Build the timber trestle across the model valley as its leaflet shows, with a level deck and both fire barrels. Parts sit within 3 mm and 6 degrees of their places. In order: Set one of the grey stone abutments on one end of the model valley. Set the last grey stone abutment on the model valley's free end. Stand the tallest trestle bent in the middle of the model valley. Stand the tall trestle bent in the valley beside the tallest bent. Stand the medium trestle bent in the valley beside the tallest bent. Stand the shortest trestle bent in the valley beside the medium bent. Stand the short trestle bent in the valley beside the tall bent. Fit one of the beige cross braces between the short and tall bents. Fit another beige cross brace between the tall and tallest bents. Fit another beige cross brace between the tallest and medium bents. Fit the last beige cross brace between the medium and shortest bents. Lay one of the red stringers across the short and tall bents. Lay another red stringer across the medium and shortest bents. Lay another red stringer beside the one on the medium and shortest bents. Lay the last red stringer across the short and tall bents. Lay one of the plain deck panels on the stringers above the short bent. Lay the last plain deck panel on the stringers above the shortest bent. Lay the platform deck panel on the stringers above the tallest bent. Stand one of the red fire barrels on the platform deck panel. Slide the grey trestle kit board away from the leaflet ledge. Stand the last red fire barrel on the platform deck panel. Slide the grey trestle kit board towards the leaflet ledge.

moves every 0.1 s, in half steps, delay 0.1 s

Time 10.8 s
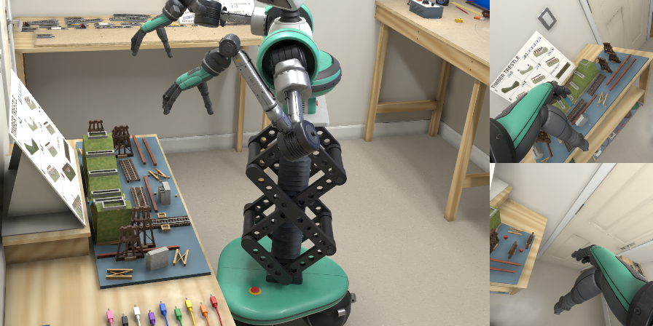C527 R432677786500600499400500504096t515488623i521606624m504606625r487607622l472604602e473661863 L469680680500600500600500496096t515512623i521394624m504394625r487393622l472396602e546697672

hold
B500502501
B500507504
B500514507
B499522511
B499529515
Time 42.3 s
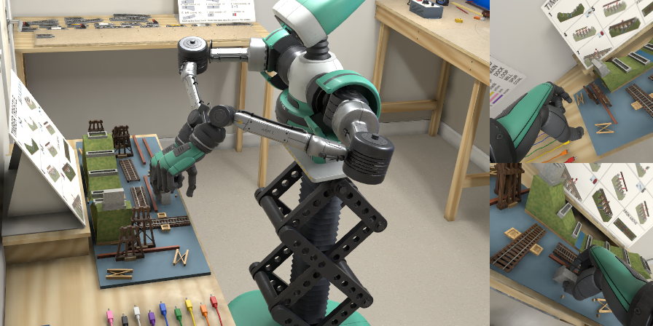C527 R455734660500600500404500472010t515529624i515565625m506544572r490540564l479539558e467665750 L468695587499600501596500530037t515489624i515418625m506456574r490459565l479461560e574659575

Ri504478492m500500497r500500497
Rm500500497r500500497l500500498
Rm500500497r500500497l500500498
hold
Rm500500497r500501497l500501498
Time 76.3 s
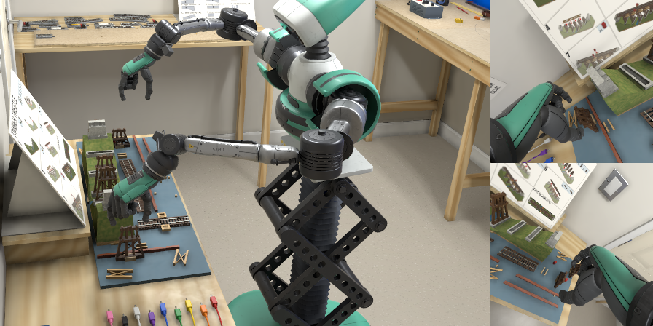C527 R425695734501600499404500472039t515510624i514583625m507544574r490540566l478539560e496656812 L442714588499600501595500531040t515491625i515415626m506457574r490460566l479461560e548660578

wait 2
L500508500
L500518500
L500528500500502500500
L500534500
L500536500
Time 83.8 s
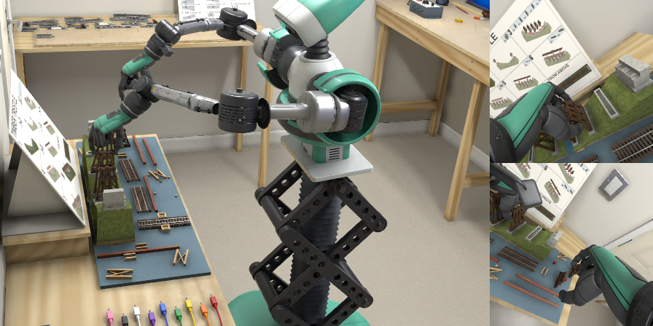C527 R425695734501600499404501472039t515510624i514583625m507544574r490540566l478539560e496656812 L411713673490600499595510530028t516483625i516424625m506455563r490457556l478458551e503657624

L494504498503500490500
L492502498503500488500
hold
L498500499501500496500
hold
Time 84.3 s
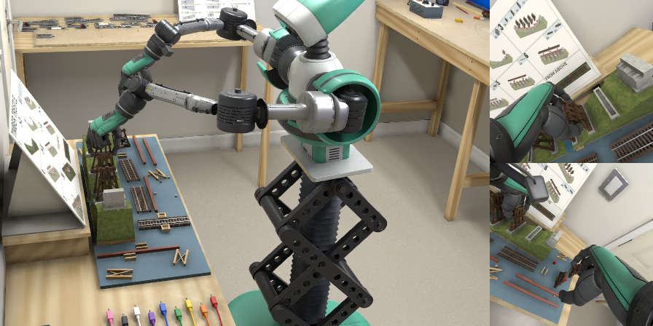C527 R425695734501600499404501472039t515510624i514583625m507544574r490540566l478539560e496656812 L410714673497600501595503530029t516483625i516424625m506455563r490457556l478458551e502658626

hold
hold
hold
L500502500501500498500
L498506499502500494500
L496508499
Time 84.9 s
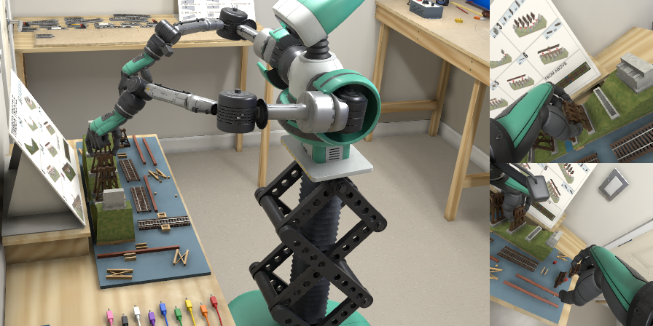C527 R425695734501600499404501472039t515510624i514583625m507544574r490540566l478539560e496656812 L409714673498600502595501530028t516483625i516424625m506455563r490457556l478458551e502659627

L498508499t501482497i501518497
L500504500t500494499i500506499
Lt500501500i500499500
Lt500501500
L501500498501500498500t500502500i500499500
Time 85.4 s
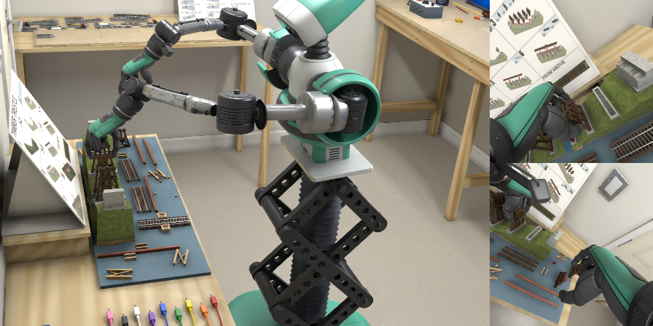C527 R425695734501600499404501472039t515510624i514583625m507544574r490540566l478539560e496656812 L409715673499600502595500530031t516485625i516422625m506455563r490457556l478458551e501659628

Lt500502500i500498500
Lt500506500i500495500m500501502r500501501l500501501
Lt500505500i500494500m500501505r500501502l500500503
Li500497500m500500506r500502506l500501504
L500498500t499501500m500500506r500501504l501502506
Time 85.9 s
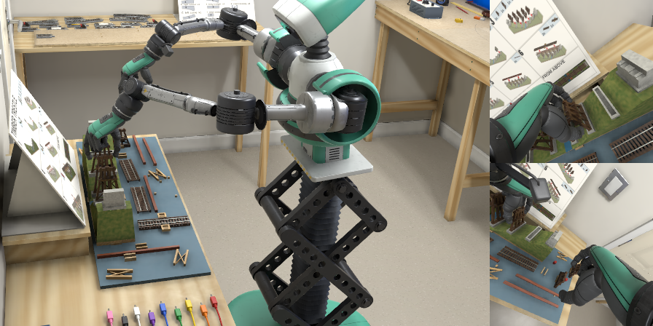C527 R425695734501600499404501472039t515510624i514583625m507544574r490540566l478539560e496656812 L409715672500600502595499530039t516490625i515416625m506456567r490459558l478458553e501659628

R499498502i501499500 L500496500m500500506
R496496507t500501500 L500490500m500501505r500502503l501501502
R491496516 L500480500r500502503l500500502
R481516528 L502466499r500501503
R472542538t500501500 L507452492m500500501r500500502
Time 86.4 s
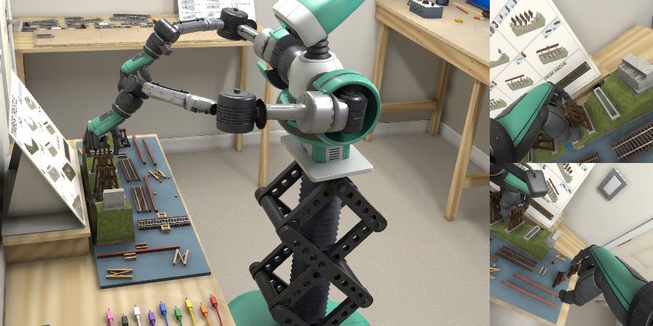C527 R423695736501600499404500472038t515511624i515583625m507544574r490540566l478539560e497656813 L409712672500600503595499530039t515490625i515417625m506456573r490461564l478460558e501658628

R463570533 L523442471e518464460
R456584522 L542438450r500499501
R456584508501502502500 L563444421500500500500r500499501l501501501
R463572499 L577454404r500499501
R473554494 L586466392e577480389
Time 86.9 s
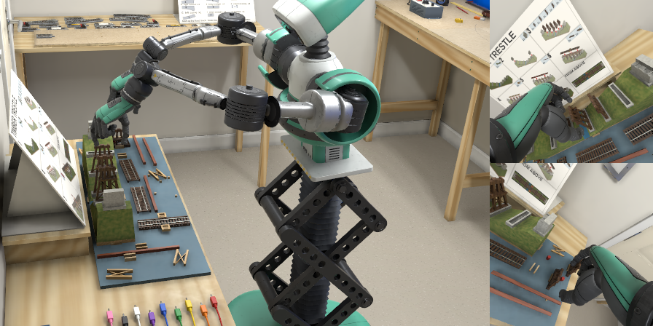C527 R412714741501600500404500472037t515511624i515583625m507544574r490540566l478539560e494660811 L421698658499600502595500530039t515490625i515417625m506456574r490460565l479461560e511650609

R483540495 L590474393e587484397
R492526498 L593482392499500498500e596496403
R498514499 L591486391e601504413
R502506501500500500500e498494499 L591490391e610508424
Re500494500 L588492393499500498500e612512433
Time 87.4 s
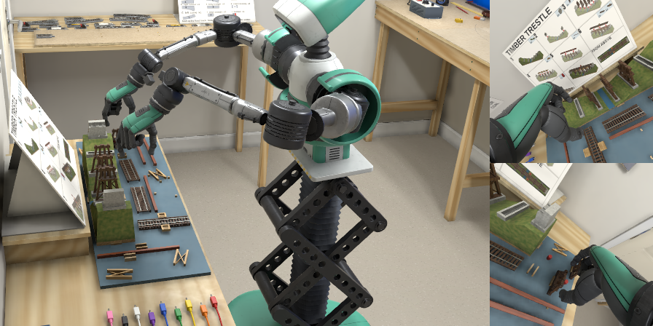C527 R410721741500600500404500473037t515511624i515583625m507544574r490540566l478539560e492661809 L443693632499600502595501530039t515490625i515417625m506456574r490460566l479461560e535649586

L581494403e605516448
R500500500 L568498418e592518463
L552504438e572516475
L538508455
L523510473
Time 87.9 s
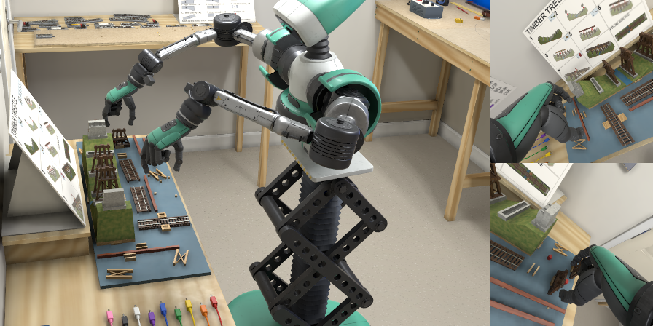C527 R410721741500600499404500473037t515511624i515583625m507544574r490540566l478539560e492660809 L459693613499600501595500530039t515490625i515417625m506456574r490460566l479461560e557653577

L510510486
L504506495
hold
hold
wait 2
R502506501
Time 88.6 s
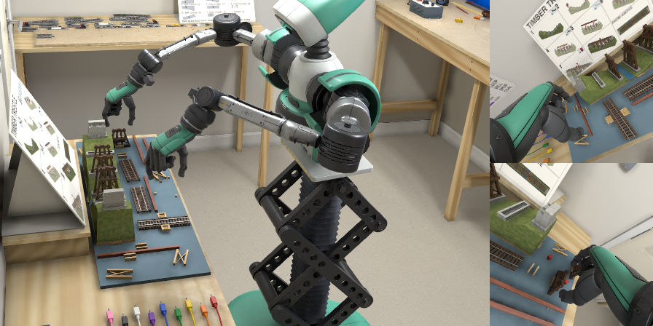C527 R410721741500600500404500473037t515511624i515583625m507544574r490540566l478539560e492660809 L461695611500600501595500530039t515490625i515417625m506456574r490460566l479461560e559654576

R502512501
R502518501500498500500
R500520500
R500518500
R500514500
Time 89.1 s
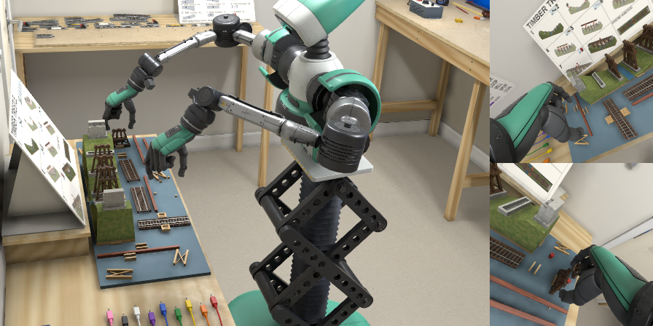C527 R410725741500600499404500472037t515511624i515583625m507544574r490540566l478539560e492661809 L461695611500600501595500530039t515490625i515417625m506456574r490460566l479461560e559654576

R500508500
R500506500
hold
hold
Rt500502500i500497500
Rt500508500i500491500
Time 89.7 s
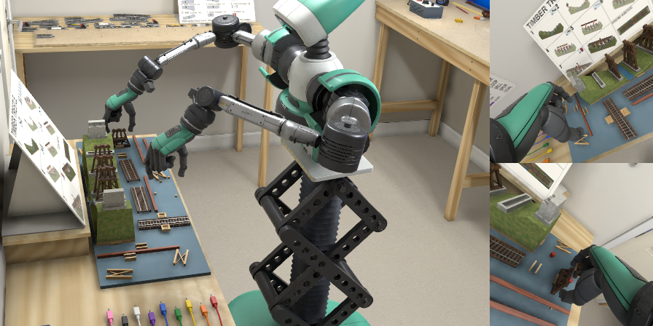C527 R410726741500600499404500472037t515511624i515582625m507544574r490540566l478539560e492662809 L461695611500600501595500530039t515490625i515417625m506456574r490460566l479461560e559654576

Rt500503500i500495500
Rt500506500i500494500m500500499l501500499
Rt500501500i500499500m499500500l501500500
Rt500503500i500496500
Rt500504500i500496500m500500501
Rt500501500i500499500
Rt501508499i501493499m500500499r500500499l500500499
Rt501517497i501485497m500500497r500500497l500500497
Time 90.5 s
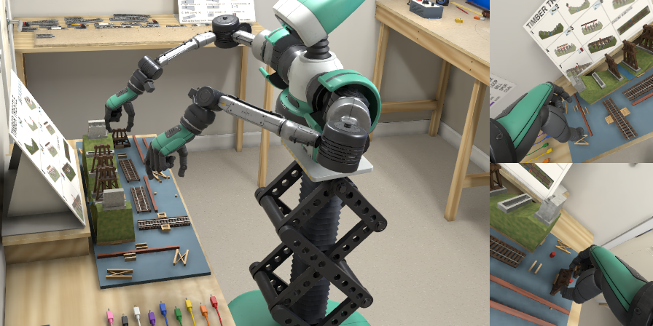C527 R410726741500600499404500472025t515518624i516574625m506544574r490540565l479539559e492661809 L461695611500600501595500530039t515490625i515417625m506456574r490460566l479461560e559654576

Rt502523495i503478495
Ri502479495m500500497r500500497
Rt502524494i503477494m500500497r500500497l501500498
Rm500500497l501501498
Rm500500497r500500497l501501498
Rm500500497r500500497l500500498
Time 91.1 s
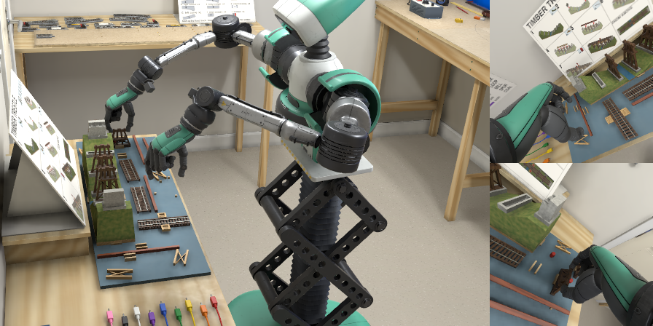C527 R410726741500600499404500472023t515520624i516573625m506544569r490540561l479540555e492661809 L461695611500600501595500530039t515490625i515417625m506456574r490460566l479461560e559654576

R500496500
R500490500m500500497r500501497l500500498
R500476500
R502462501m500500497l500501498
R500444500
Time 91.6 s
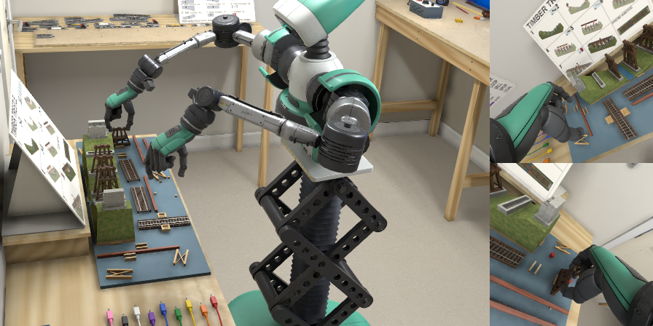C527 R410723741500600500404500472023t515520624i516573625m506544565r491541557l479540552e492661809 L460695611500600501595500530039t515490625i515417625m506456574r490460566l479461560e559654576

R501426496499500502500m500501498r499501499l500501499
R500408487
R499394475499500504500
R497394455499500504500r500502499l500501500e479468479
R495404434499500504500e467464465
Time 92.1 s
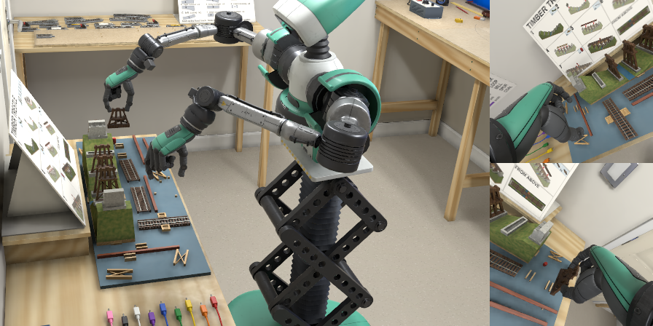C527 R410702737498600499404498472024t515520624i516573625m506545562r490542556l478541551e491656808 L461695611500600501595500530039t515490625i515417625m506456574r490460566l479461560e559654576

R492420414499500504500e458462450
R492440400499500504500
R491458389499500504500
R490476385499500504500 L500498500
R490500385498500506500e456482418
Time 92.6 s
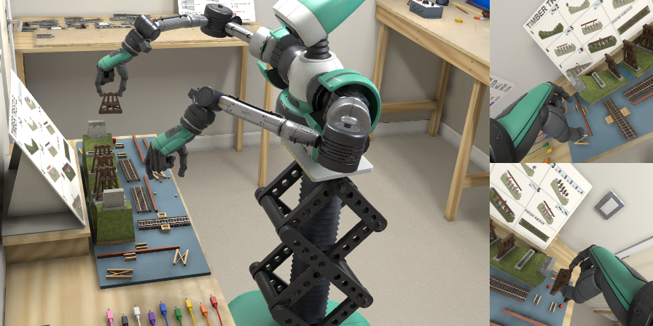C527 R408686714495600498404494472024t515520624i516573625m506545562r490543555l478542551e479648792 L461695611500600501595500530039t515490625i515417625m506456574r490460566l479461560e559654576

R491524389498500506500e459494419
R494546408498500506500e470506431
R495566438e480516456
R497568468499500504500
R499558489
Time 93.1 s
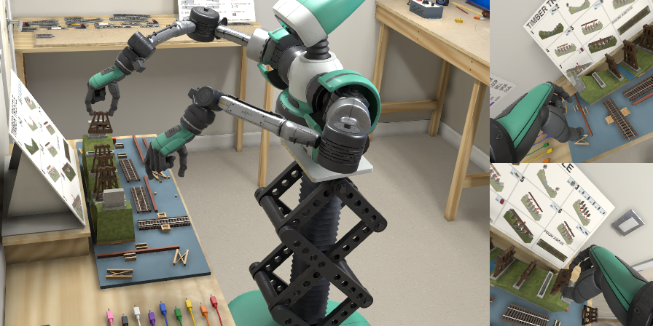C527 R406695691492600497404491472024t515520624i516573625m506545562r490543555l478542551e472649777 L460695611500600501595500530039t515490625i515417625m506456574r490460566l479461560e559654576

R501540498
R502524501
R502512501499500502500
R500504500
hold
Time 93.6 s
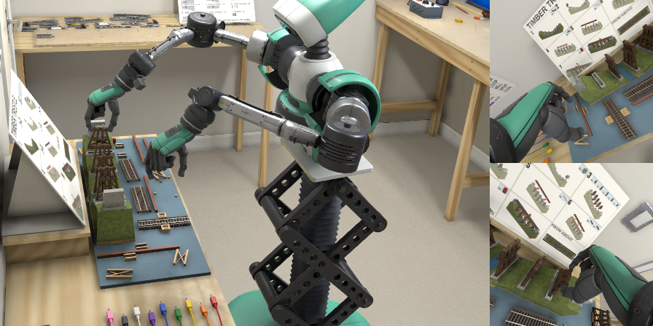C527 R406703690490599497405490472024t515520624i516573625m506545562r490543555l478542551e471652777 L461695611500600501595500530039t515490625i515417625m506456574r490460566l479461560e559654576

hold
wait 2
R500502500498502499500
R499506502498504501500
R499508502
R502508501
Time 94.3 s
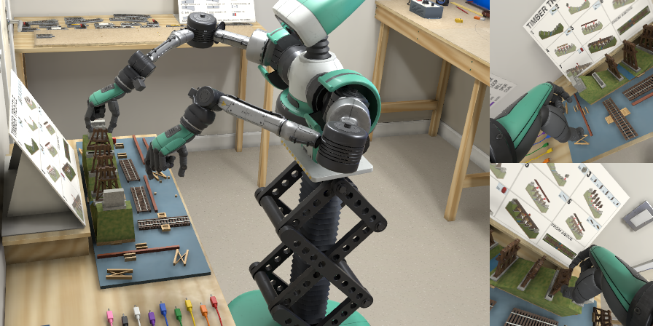C527 R406704691490599496404489474024t515520624i516573625m506545562r490543555l478542551e471653777 L461695611500600501595500530039t515490625i515417625m506456574r490460566l479461560e559654576

R502506501
R502506501
R504504501
R508504502
R506504502501500496500
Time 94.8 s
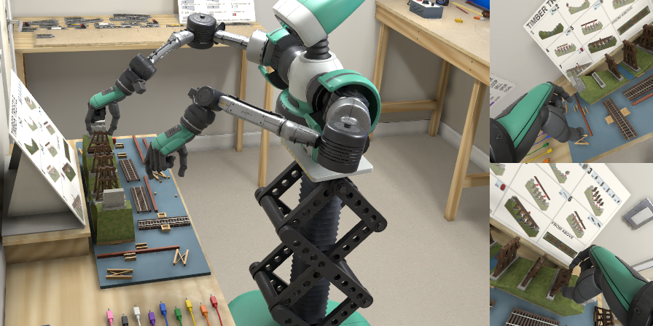C527 R406706691490599496404489474024t515520624i516573625m506545562r490543555l478542551e471653777 L461695611500600501595500530039t515490625i515417625m506456574r490460566l479461560e559654576

R500504500502500492500
R494502498503500490500t503523494
R492502498503500490500
R494502498502500492500
hold
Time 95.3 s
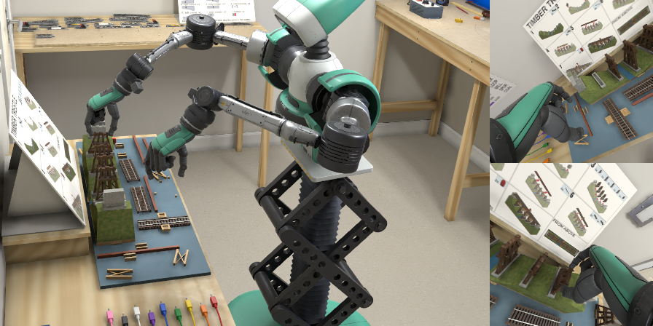C527 R406707690496600498404496474024t516520624i516573625m506545562r490543555l478542551e470654775 L460695611500600501595500530039t515490625i515417625m506456574r490460566l479461560e559654576

hold
hold
R498502499501500498500
R496506499502500494500
R496508499
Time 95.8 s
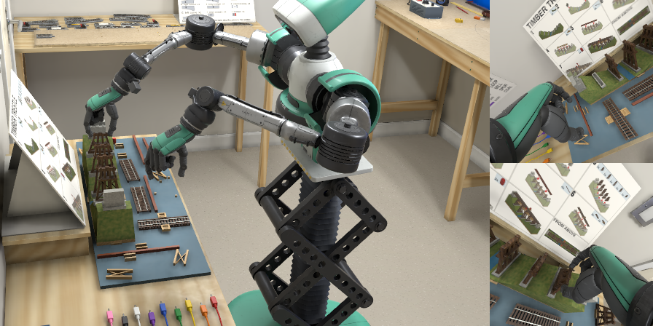C527 R405707690498600498404497473024t516520624i516573625m506545562r490543555l478542551e470654774 L461695611500600501595500530039t515490625i515417625m506456574r490460566l479461560e559654576

R496508499t502517496i501483496
Rt500506499i500494499
Rt500499500i500501500
Rt500499500
Rt500499500i500502500
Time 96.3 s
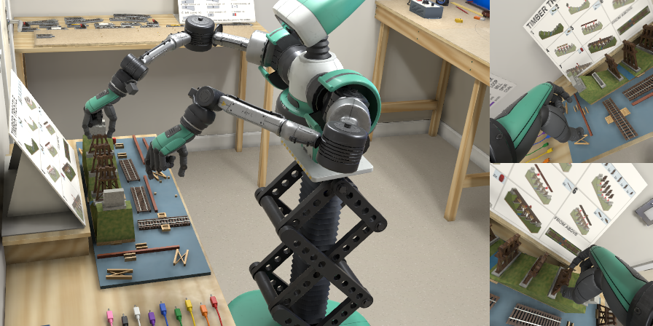C527 R405708690499600499404499473027t515518624i516575625m506545562r490543555l478542551e470654773 L461695611500600501595500530039t515490625i515417625m506456574r490460566l479461560e559654576

Rt500498500i500502500
Rt500494500i500506500m500499502r500499501l500499501
Rm500499506r500499502l500500503
Rt500497500m500499509r500498506l500499504
Ri499501500m500499507r500499504l501498506
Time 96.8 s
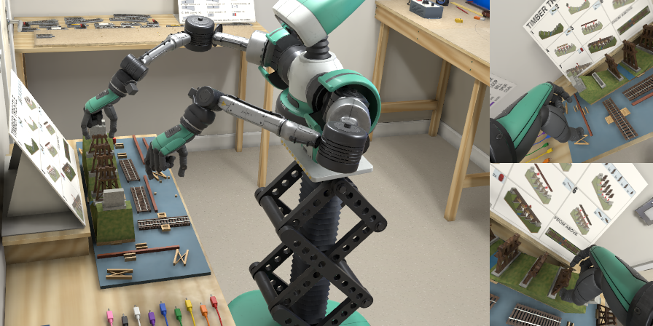C527 R405709690499600499404499473035t515512624i516580625m506544568r490542558l478542554e470654773 L461695611500600501595500530039t515490625i515417625m506456574r490460566l479461560e559654576

Rm500500506r500498507 L501498498
R502492499r500499505l500499502 L503490490
R502482501r500499504l500500502 L507482477
R501466504r500500502 L516482453
R495456515501500498500t500498500i500503500e506476508 L523488430
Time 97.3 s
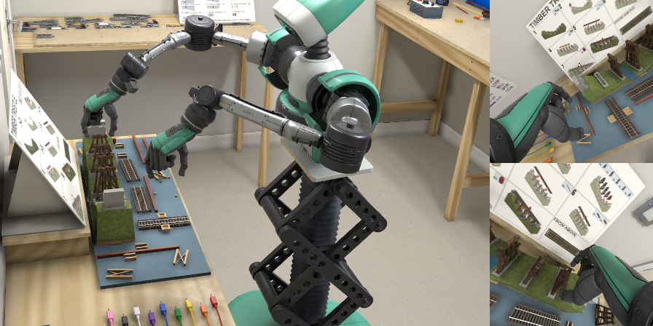C527 R405706691499600499404499473034t515513624i515581625m506544574r490540565l478540559e470653773 L462692606500600501595500530039t515490625i515417625m506456574r490460566l479461560e562655576

R489456543t500496500i500505500 L524496418
R482466576t500496500l501499501 L524500418498500499500
R474484607 L519508435
R469496626 L513510456
R466510634e535514573 L507512475
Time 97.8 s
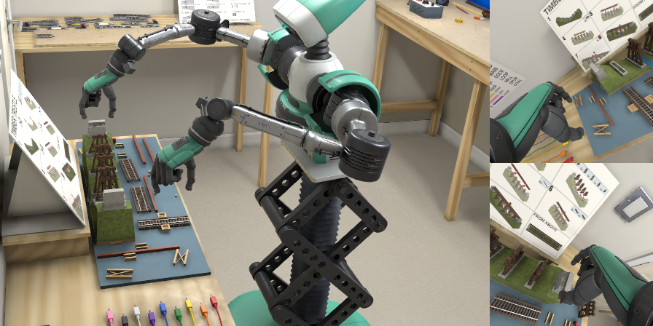C527 R400699711500600499404500473041t515509624i515585625m506544574r490540566l479539560e475652786 L467693589500600501595500530039t515490625i515417625m506456574r490460566l479461560e572658575

R467518632e535512565 L503510488
R468528628 L501508496
R470540621500498500500
R474552601
R482558576
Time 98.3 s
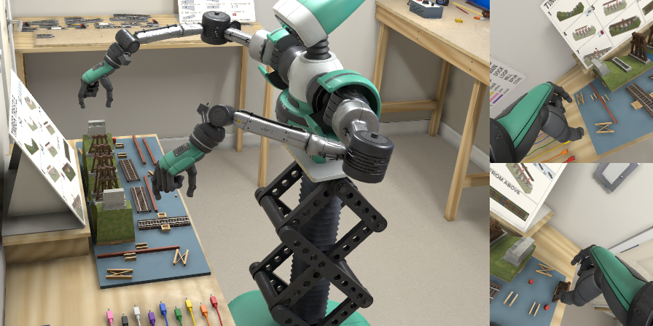C527 R392707741500600499404500472041t515509624i515585625m506544574r490540566l479539560e483657800 L468695587500600501595500530039t515490625i515417625m506456574r490460566l479461560e573658575

R489556543
R496548520
R499532504
R500520500
hold
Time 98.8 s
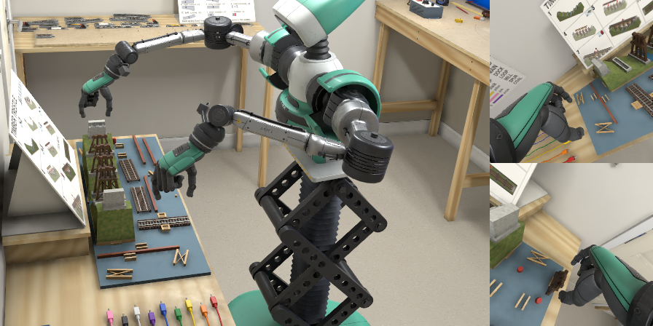C527 R390717747500600499404500472041t515509624i515585625m506544574r490540566l479539560e484661801 L468695587500600501595500530039t515490625i515417625m506456574r490460566l479461560e573658575

R502502501
hold
hold
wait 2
R500508500
R500518500
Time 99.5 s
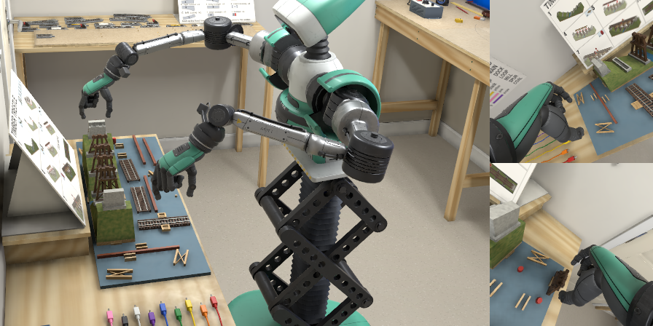C527 R390718747500600499404500472041t515509624i515585625m506544574r490540566l479539560e484661802 L468695587500600501595500530039t515490625i515417625m506456574r490460566l479461560e573658575

R500528500501498498500
R498532499e497502495
R500536500
R499534502
R502530501
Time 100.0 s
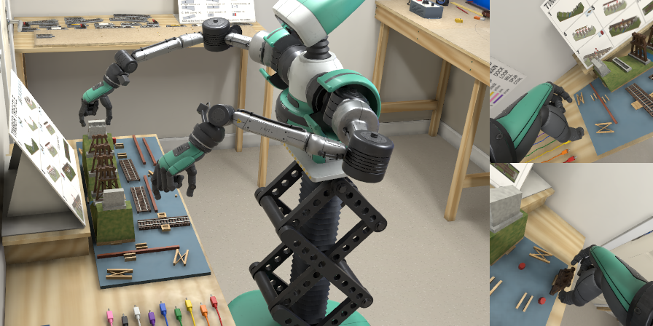C527 R390726747501600499404501472041t515509624i515585625m506544574r490540566l479539560e483663800 L468695587500600501595500530039t515490625i515417625m506456574r490460566l479461560e573658575

R500522500
R500514500
R500508500
hold
hold
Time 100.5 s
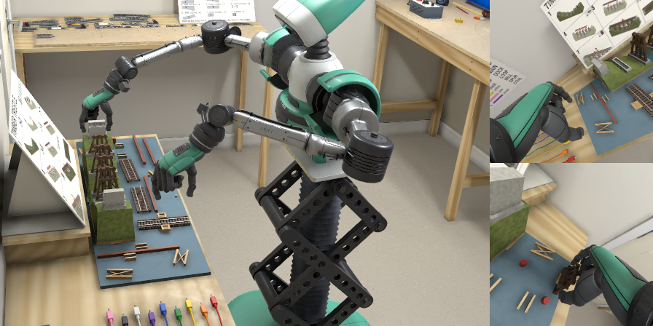C527 R390730747501600499404501472041t515509624i515585625m506544574r490540566l479539560e483664800 L468695587500600501595500530039t515490625i515417625m506456574r490460566l479461560e573658575

hold
Rt500507500i500494500
Rt500512500i500488500
Rt500507500i500491500
Rt501506500i501495500l500500499
Rt501513498i502488498m500500497r500500497l500500498
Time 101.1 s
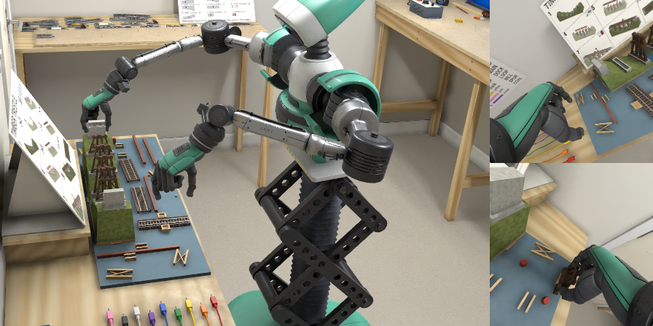C527 R390730747501600499404500472030t515516625i515578625m506544574r490540566l479539560e483664800 L468695587500600501595500530039t515490625i515417625m506456574r490460566l479461560e573658575

Rt501522496i502479496l501500497
Rt501522495m500500497r500500497
Rt501524495i502476495m500500497r500500497l501501497
Rm500500497r500500497
Rm500500497r500500497l500500498
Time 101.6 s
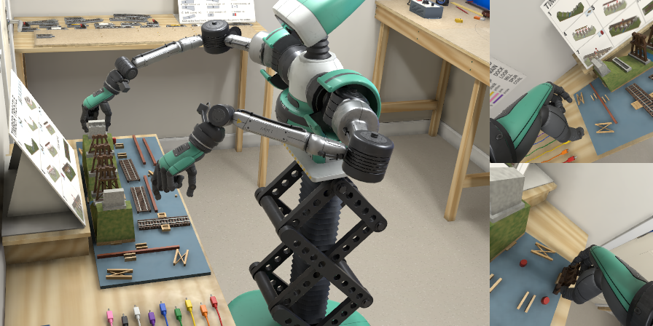C527 R390730747501600499404500472027t515518624i514577625m506544569r490540561l479539556e483664800 L468695587500600501595500530039t515490625i515417625m506456574r490460566l479461560e573658575

Rm500500497r500500497l500500498
hold
R500492500m500500497r500501497l500501498
R500484500
R500468500
R502454499m500501498r499501499l500501499
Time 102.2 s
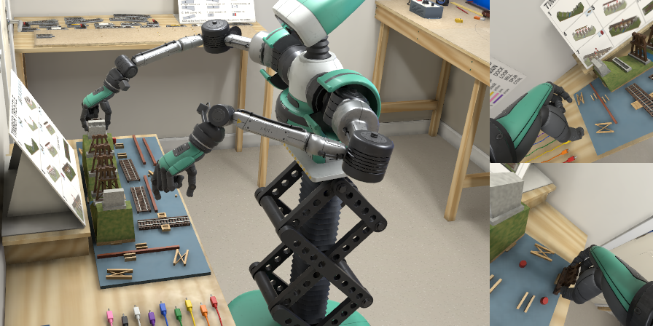C527 R390727747501600499404501472027t515518624i514577625m506544564r491541557l479540552e483663800 L468695587500600501595500530039t515490625i515417625m506456574r490460566l479461560e573658575

R502432494499500502500
R504416487
R508400473499500502500r500502499l500501499e499468498
R513394458499500502500e498462493
R518398439
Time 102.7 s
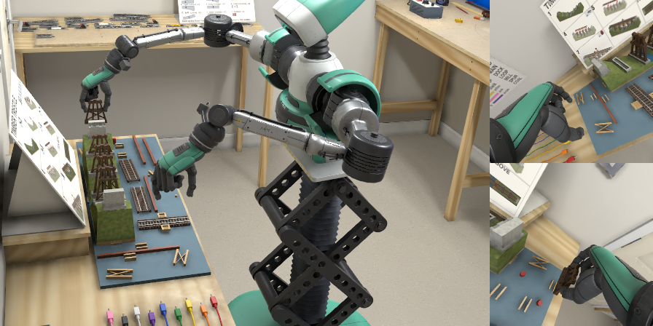C527 R392706742499600498404499472028t515518624i514577625m506545563r490543556l478542551e484657801 L468695587500600501595500530039t515490625i515417625m506456574r490460566l479461560e573658575

R521408423499500502500
R525424409
R528436400501500502500
R530452392501500502500e473468450 Le501500498
R532462386499500502500e475468445
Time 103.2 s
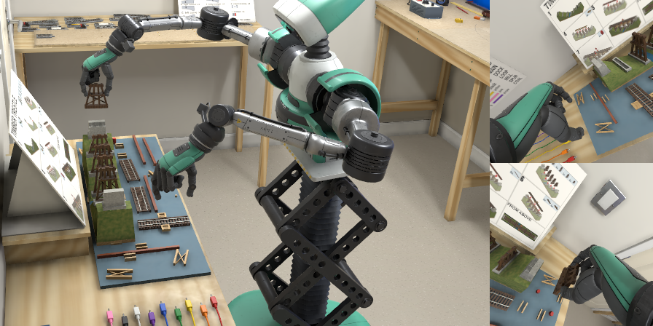C527 R398687719497600499404497472028t515518624i514577625m506545563r490543556l478542551e479650792 L468695587500600501595500530039t515490625i515417625m506456574r490460566l479461560e573658575

R534472385e475470438
R535482383499500502500
R533488382
R533496382499500502500
R533502381499500502500e481490417
